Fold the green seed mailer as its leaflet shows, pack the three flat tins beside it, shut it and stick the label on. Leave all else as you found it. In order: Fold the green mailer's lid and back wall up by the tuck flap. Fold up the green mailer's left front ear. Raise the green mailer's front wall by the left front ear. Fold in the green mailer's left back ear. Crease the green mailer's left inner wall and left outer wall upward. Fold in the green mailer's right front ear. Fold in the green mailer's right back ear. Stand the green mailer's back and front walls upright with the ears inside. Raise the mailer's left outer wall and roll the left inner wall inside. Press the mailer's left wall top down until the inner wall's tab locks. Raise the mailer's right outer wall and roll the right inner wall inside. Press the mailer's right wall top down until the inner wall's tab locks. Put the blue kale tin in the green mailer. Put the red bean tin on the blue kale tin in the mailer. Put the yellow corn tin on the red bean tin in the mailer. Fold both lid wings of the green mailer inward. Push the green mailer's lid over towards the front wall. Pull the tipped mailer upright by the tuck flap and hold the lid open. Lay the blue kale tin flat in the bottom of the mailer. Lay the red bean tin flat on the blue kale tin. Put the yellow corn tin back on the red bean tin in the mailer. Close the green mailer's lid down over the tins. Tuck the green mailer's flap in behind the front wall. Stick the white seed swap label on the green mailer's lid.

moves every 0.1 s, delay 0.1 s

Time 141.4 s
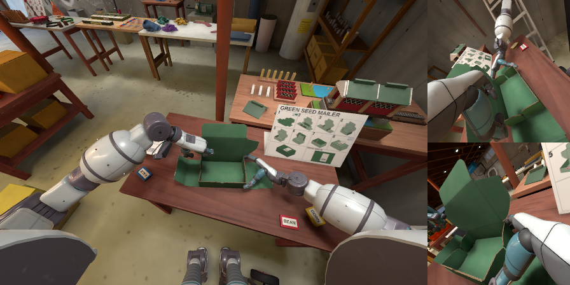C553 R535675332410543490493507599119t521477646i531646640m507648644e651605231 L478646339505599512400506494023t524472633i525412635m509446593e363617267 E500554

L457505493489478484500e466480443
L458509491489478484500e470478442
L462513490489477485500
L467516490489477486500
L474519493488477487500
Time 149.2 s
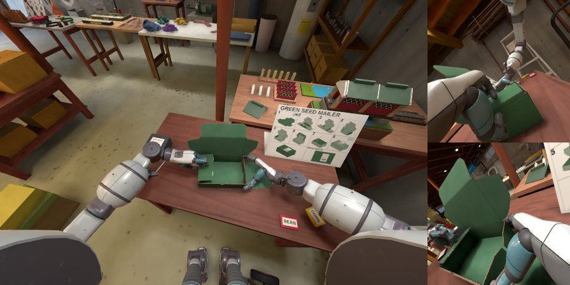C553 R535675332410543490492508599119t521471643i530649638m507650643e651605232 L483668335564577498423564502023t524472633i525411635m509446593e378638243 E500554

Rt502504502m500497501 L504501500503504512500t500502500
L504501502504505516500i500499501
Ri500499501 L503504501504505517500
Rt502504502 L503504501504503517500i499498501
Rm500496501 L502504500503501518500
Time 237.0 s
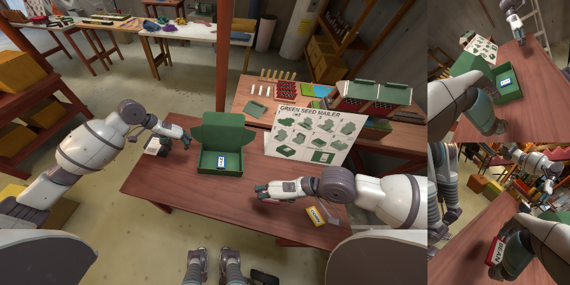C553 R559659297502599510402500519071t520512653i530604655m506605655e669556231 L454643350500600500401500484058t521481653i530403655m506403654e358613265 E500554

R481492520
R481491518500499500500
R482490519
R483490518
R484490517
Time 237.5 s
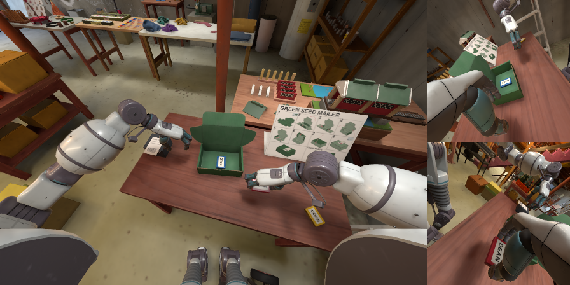C553 R549654308502599510402500518071t520512653i530604655m506605655e664578234 L454643350500600500401500484058t521481653i530403655m506403654e358613265 E500554

R485489516501499500500e486531511
R487489516e486529511
R488489514e486525512
R489489513500500500500e488520513
R490491511t505538493i499476497e488518512
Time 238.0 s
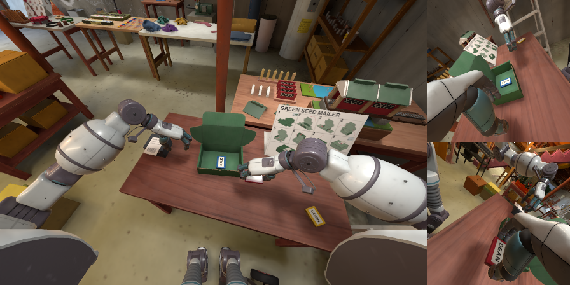C553 R542648315502599511401500517071t520512653i530604655m506605655e657593240 L454643350500600500401500484058t521481653i530403655m506403654e358613265 E500554

R491492509e489515511
R492493507e491512509
R494494506e493509508
R496496504e494506506
R498497503e496504504
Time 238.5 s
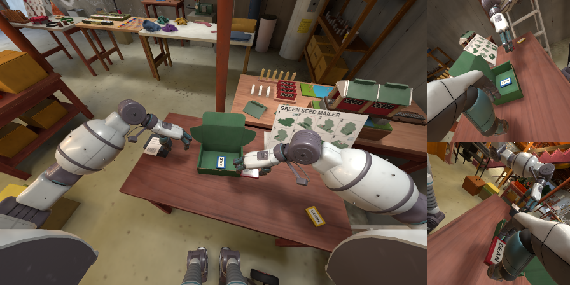C553 R538644320502599510401500517071t522512653i530604655m506604655e652601246 L454643350500600500401500484058t521481653i530403655m506403654e358613265 E500554

R499498502
Rt502538493m501488498
hold
hold
hold
R486503515500499500500
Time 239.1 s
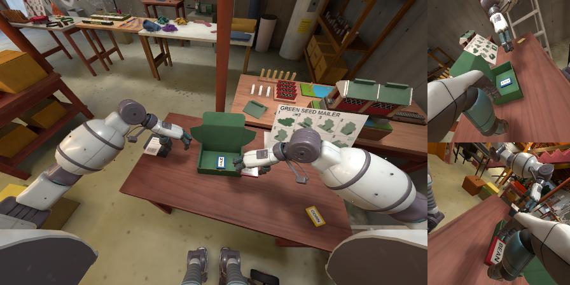C553 R537644320502599511401500517071t522512653i530604655m506605655e652601246 L454643350500600500401500484058t521481653i530403655m506403654e358613265 E500554

R473507529
R466509537
R466508538
R466507537
R467508534
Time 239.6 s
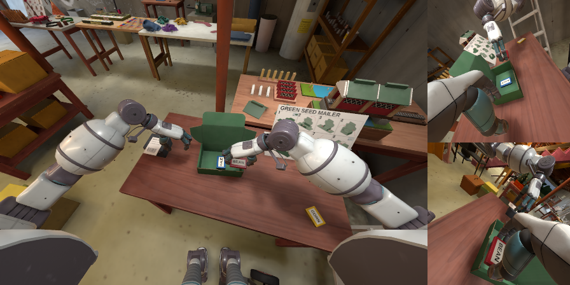C553 R525647334502599510401500516071t522512653i530604655m506605655e637615260 L454643349500600500401500484058t521481653i530403655m506403654e358613265 E500554

R469513533
R472519531
R480526523500500500500t501538493
R488531512
R496536504
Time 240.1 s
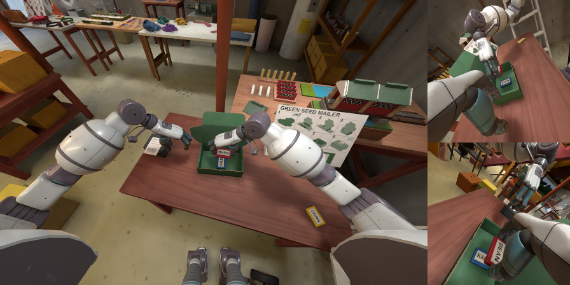C553 R510656350502600509401500516071t522512653i530604655m506605655e620625275 L454643350500600500401500484058t521481653i530403655m506403654e358613265 E500554

R499537500
R501533499
R501528499
R500520500
R500513500
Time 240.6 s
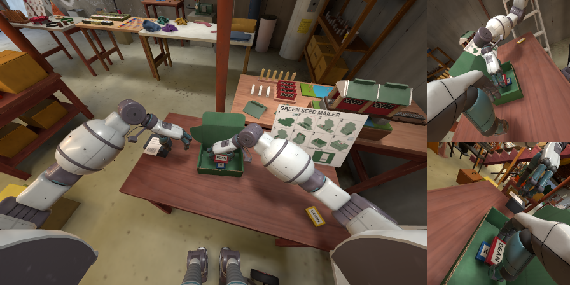C553 R508673352502600510401500516071t521512653i530604655m506605655e617630271 L454643350500600500401500484058t521481653i530403655m506403654e358613265 E500554

hold
R501502499
hold
hold
Rt502529496i500482498m500490498
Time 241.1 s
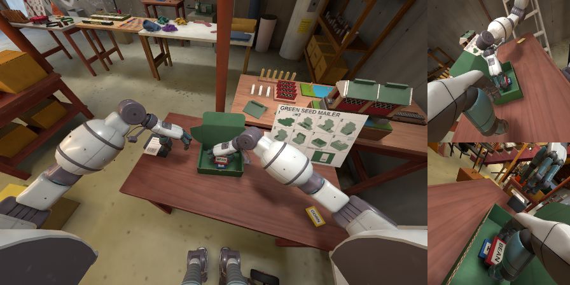C553 R509677352502599510401500516071t521512653i530604655m506605655e616630270 L454643350500600500401500484058t521481653i530403655m506403654e358613265 E500554

Rt500510500i500494500m500497500
Rt500499500i500501500m500501500
hold
R500501500i500501500m500501500
Rt501500500
Rt500498500i500503500m500503500
Rt500493500i500507500m500507500
Rt500490500i500510500m500510500
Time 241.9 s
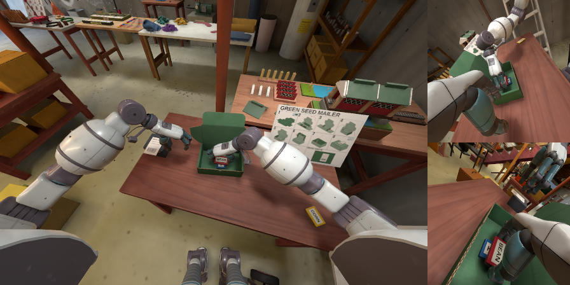C553 R509677352502599510401500516077t521509653i530607655m506608655e616630270 L454643350500600500401500484058t521481653i530403655m506403654e358613265 E500554

Rt501491500i500509500m500509500
Ri500505500m500505500
Rt501499500i500501500m500501500
Ri500499500m500498500
hold
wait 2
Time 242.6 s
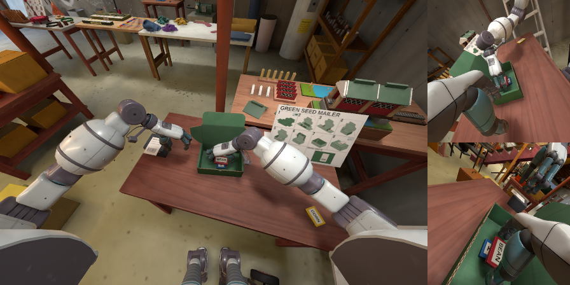C553 R509677352502599510401500516096t522500653i530617655m506616655e616630270 L454643350500600500401500484058t521481653i530403655m506403654e358613265 E500554

R499482498t500503500i500497500m500497500e500498502 Lt500496500i500504500m500503500
R498463495t500505500i500495500m500495500e503495505 Lt500493500i500507500m500507500
R500454493 Lt500490500i500510500m500510500
R505459489500499500500t499505500i500495500m500496500 L501501499t500489500i500511500m500511500
R516466482500496500500t500504500i500498500m500499500 L509504500500503502500t500489500i500506500m500511500
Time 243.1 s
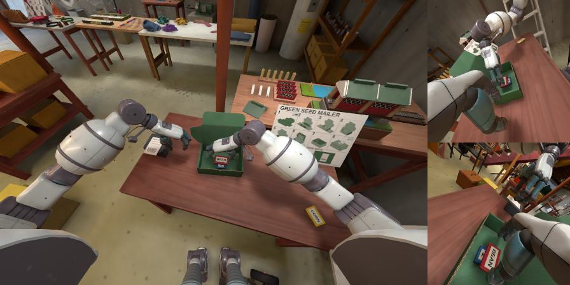C553 R509663349502599510401500516087t522504653i530612655m506612655e618628272 L454643350500600500401500483042t521473654i530411655m506411654e358613265 E500554

R527474475499493500500t500512500i500493500m500496499 L517507502500507503500t500496500i500506500m500505500
R535481470499492500500t500501500i500499500m500499500 L524510503500509504500t500496500i500504500m500504500
R538485469499492500500t500498500m500499500 L526510503500509504500t500498499i500504499m500501500
R539488468499492500500 L527511504500510504500t501491498i500507498m500503499
R539488468499492500500 L527511504500510504500t500499500i500501500m500501500
